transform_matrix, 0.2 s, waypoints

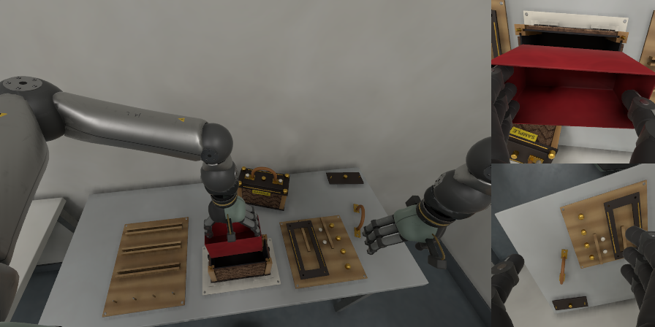R 393 -347 269, 1 1 -100, 0 100 1, 108, tips 0 -64 145, 23 62 147, 0 62 147, -23 62 147. L 408 70 230, -6 -8 -100, -21 98 -6, 115, tips 0 64 146, 23 -69 147, 0 -69 147, -23 -69 147. Base. Camera 134 6 827, 66 6 -75, 9 -100 0
right matrix: -1.000 0.000 0.006 0.393 0.000 1.000 0.006 -0.347 -0.006 0.006 -1.000 0.269; gripper: 0.108; thumb: 0.000 -0.064 0.145; index: 0.023 0.062 0.147; middle: 0.000 0.062 0.147; ring: -0.023 0.062 0.147
left matrix: -0.976 -0.207 -0.063 0.408 -0.202 0.976 -0.076 0.070 0.077 -0.062 -0.995 0.230; gripper: 0.115; thumb: 0.000 0.064 0.146; index: 0.023 -0.069 0.147; middle: 0.000 -0.069 0.147; ring: -0.023 -0.069 0.147
base: 0.000 0.000 0.000

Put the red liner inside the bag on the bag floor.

right matrix: -1.000 0.000 0.007 0.393 0.000 1.000 0.006 -0.348 -0.007 0.006 -1.000 0.269
left matrix: -0.975 -0.210 -0.070 0.394 -0.204 0.975 -0.084 0.055 0.086 -0.067 -0.994 0.218; gripper: 0.126; thumb: 0.000 0.083 0.139; index: 0.023 -0.080 0.143; middle: 0.000 -0.079 0.142; ring: -0.023 -0.080 0.142
